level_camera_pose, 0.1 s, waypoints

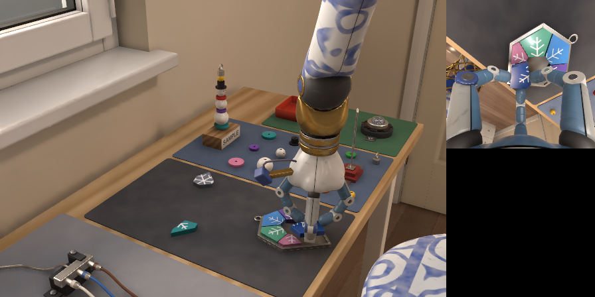R 141 514 694, 0 100 0, 22 0 98, 31, tips 0 -26 133, 21 12 132, -18 11 132. Base. Camera 1322, 0 47 88, 100 1 0
R535629424500600500522500598031t500500500i500500500m500500500 B500500500

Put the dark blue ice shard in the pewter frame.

R536629424500600500522500598017t500505497i493495496m505497497 B501500500
